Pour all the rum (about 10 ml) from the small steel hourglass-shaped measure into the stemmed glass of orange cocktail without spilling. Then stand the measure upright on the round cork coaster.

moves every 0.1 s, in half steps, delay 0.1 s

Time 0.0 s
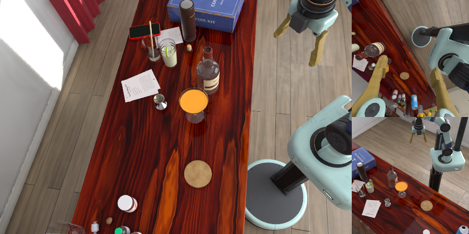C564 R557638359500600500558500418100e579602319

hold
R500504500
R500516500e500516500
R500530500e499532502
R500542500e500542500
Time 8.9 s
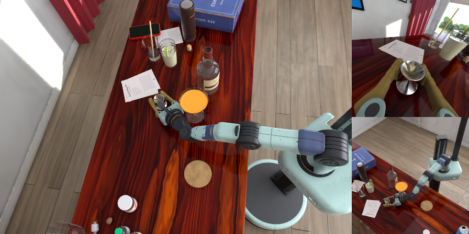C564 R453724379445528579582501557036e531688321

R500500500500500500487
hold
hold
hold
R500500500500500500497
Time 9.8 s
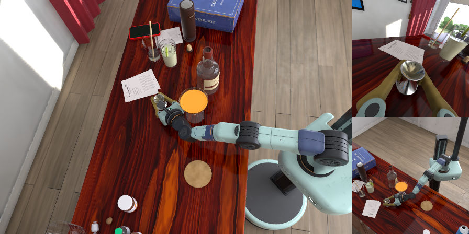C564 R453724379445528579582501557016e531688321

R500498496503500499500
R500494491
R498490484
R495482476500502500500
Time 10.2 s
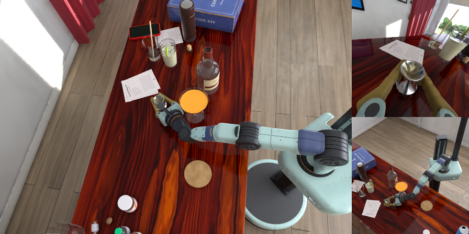C564 R453724378446527579582500557016e531688321

R496474470499504502500
R495466467497506501500
R498460466497508501500
R501452468497508501500
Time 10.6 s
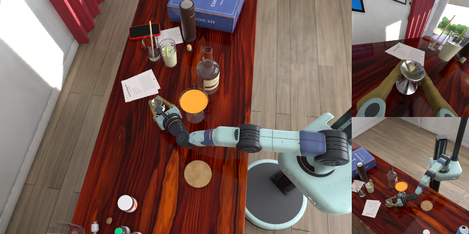C564 R452718372447527581584501554016e530684317

R505446469499506502500
R510444472500506500500
R515444476500506500500
R520444480500506500500
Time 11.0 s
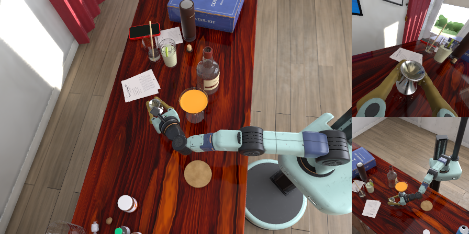C564 R453707365451528583586502550016e530677313

R524446485
R528452486
R531456490
R534462493501498498500
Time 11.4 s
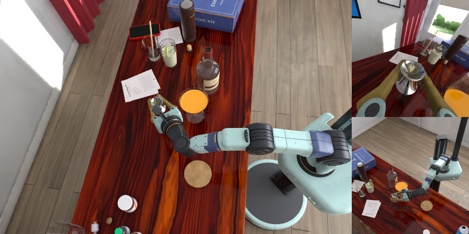C564 R457696361453528584588502548016e534664310

R537468497501496498500
R540476498500494500500
R541482501500492500500
R540488503501492498500
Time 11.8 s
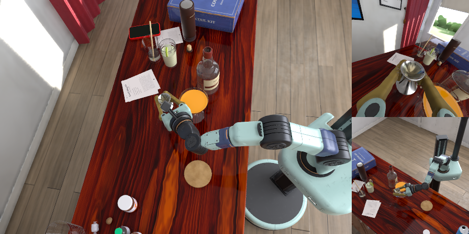C564 R465689359451528582586501551016e541652310

R540494504501492498500
R539500506501490498500
R539504506501490498500
R539506506501490498500
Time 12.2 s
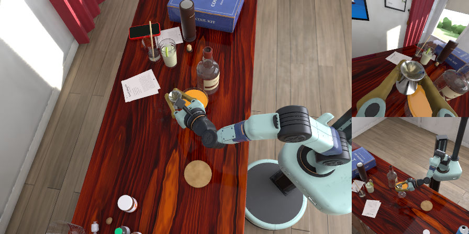C564 R474687360445528579582500558016e549643311

R534508506501490498500
R528510506499492497500
R523510503
R516508503500498500500
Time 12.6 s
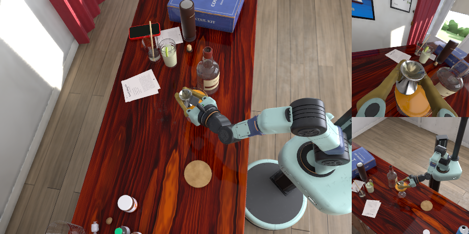C564 R481688361439528574577499564016e555639312

R508504501499498502500
R504502502499498502500
hold
hold
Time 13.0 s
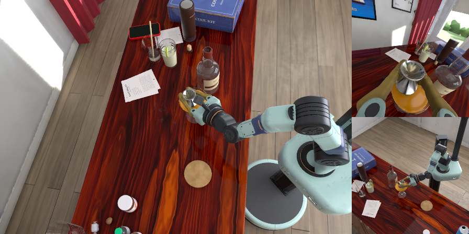C564 R483689361437528573576500565016e557638313

hold
hold
hold
hold
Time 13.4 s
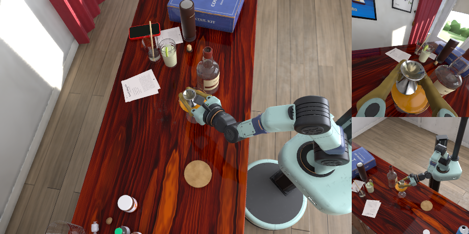C564 R483690361437528573576500565016e557638313

hold
hold
R500500500498502504497
R501500498489506515495
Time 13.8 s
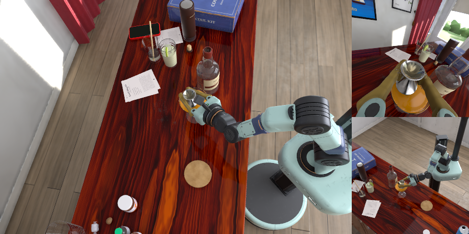C564 R483690361438528573576500565016e557638313

R503500499476512529500
R503502499459518548500
R503504499446522562500
R501504503441526570507
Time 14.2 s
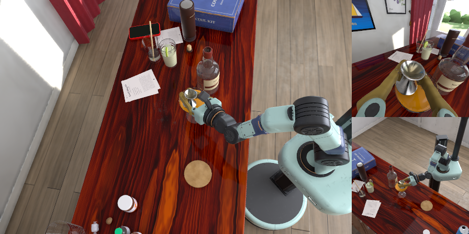C564 R484690361438527573578527556015e556638313

R498502504437528573500
R498502505437528573500
R499502506439528574500
R502500505441526568500
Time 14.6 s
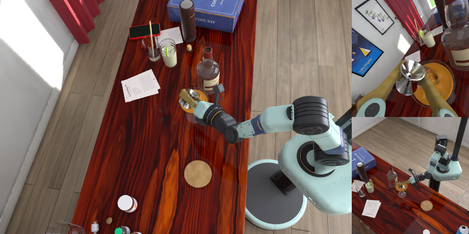C564 R483691362438528573555582516014e556639313

R503500503446522562500
R501500503453520556500
R502500501459518548500
R500500500469514535500
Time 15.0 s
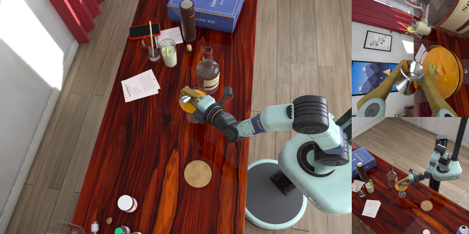C564 R484691363438527573511596474014e556639313

R500498500481510524500
R500498500490504513500
hold
R500500500
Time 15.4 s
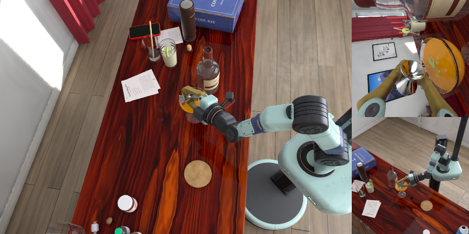C564 R484690363438527573490590458014e556639313

hold
hold
R498498490509494491500
R495496478518486479500
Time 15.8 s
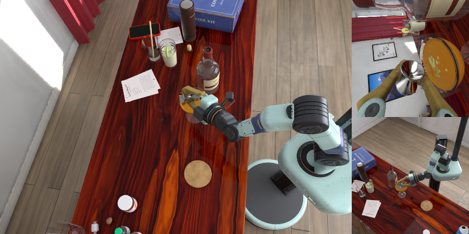C564 R484691363438527573490590458014e556639313

R491496465531478465500
R491498457543470453500
R490504448556464444500
R491508441565460437500
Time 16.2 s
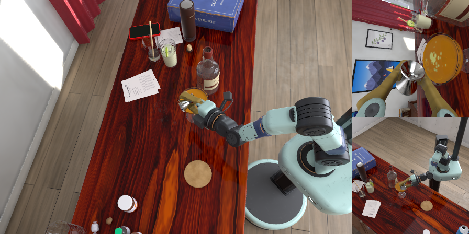C564 R482690356433527569518596479014e557638311

R492516435572456431500
R494522430577454431500
R498532427579454436500
R500538426576456442500
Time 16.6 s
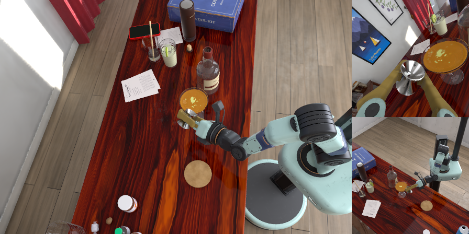C564 R481693342426528562559571538014e557638307

R502544426569460448500
R505550430561464457500
R507552435544468469500
R508552438528474482500
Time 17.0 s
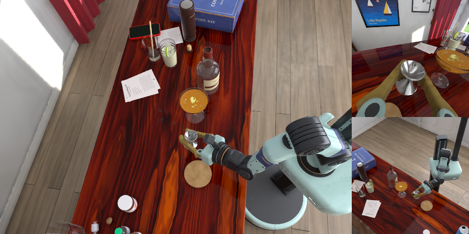C564 R481702327420527553558516580014e552641301

R508552442513482490500
R508550447504486495500
R506546452498488499500
R505544459498490499500
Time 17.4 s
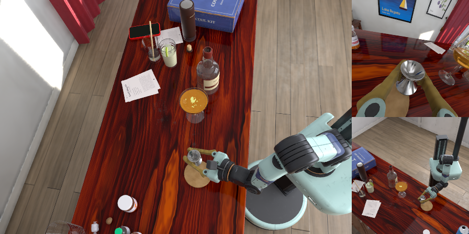C564 R483712315415527546548499588014e547648293

R505538469498492499500
R505532478498494499500
R504522486
R502512495
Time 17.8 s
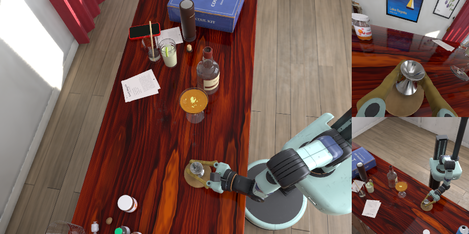C564 R484721307412527540541500591014e544655288

R501506498500498500500
hold
R500502500
hold
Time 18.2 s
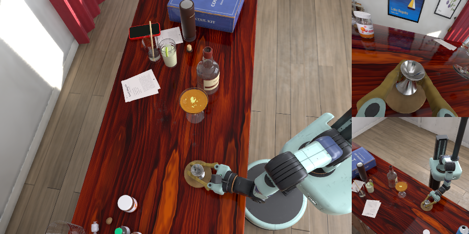C564 R484723306412527539540500592014e543656287

R500502500501500498540
R500502500501500498540
R500502500500500500540
R500502500498500499540
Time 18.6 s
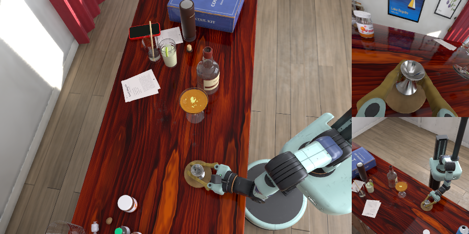C564 R484723306412527539540500592015e543656287

R500500500498500499535
hold
hold
hold
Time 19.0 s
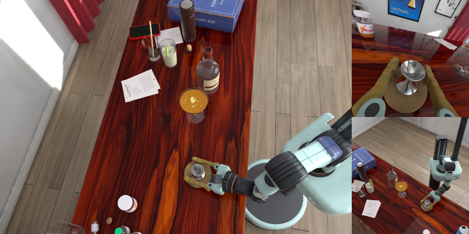C564 R484723306412528538540500592055e543656287

hold
R505496498
R511488496
R517474492
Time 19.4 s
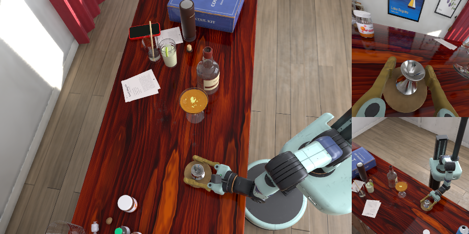C564 R484723306412528538540500592066e544656287

R522460490
R527446488
R529436489
R527432488
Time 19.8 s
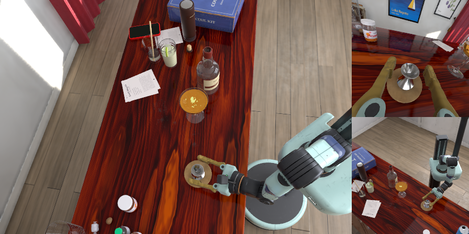C564 R489715303412528538540500592066e550648287

R525436489
R518450493
R511464494
R505482498
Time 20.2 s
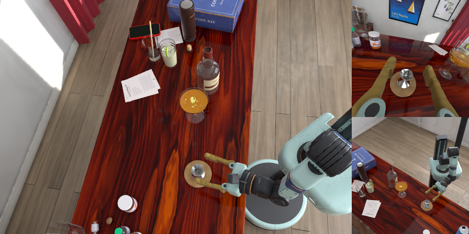C564 R495701301412528538540500592066e563638291

hold
hold
hold
hold
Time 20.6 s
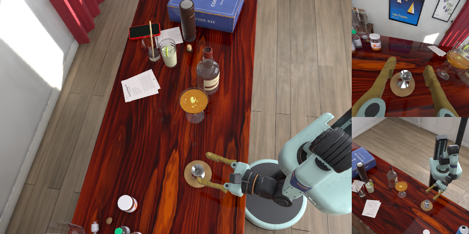C564 R496699301412528538540500592066e565637292

hold
hold
hold
hold
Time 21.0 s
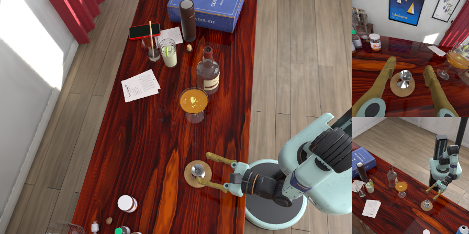C564 R496699301412528538540500592066e565637292

hold
hold
hold
hold
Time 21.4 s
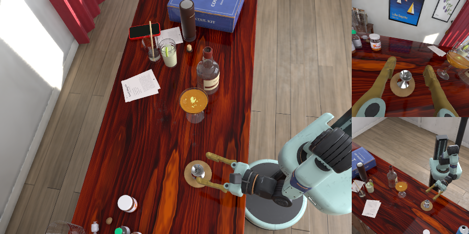C564 R496699301412528538540500592066e565637292

hold
hold
hold
hold
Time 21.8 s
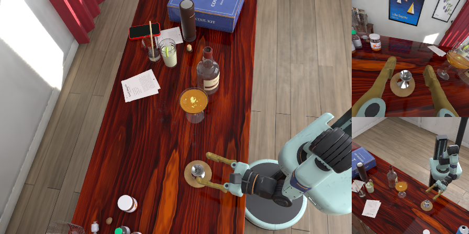C564 R496699301412528538540500592066e565637292

done
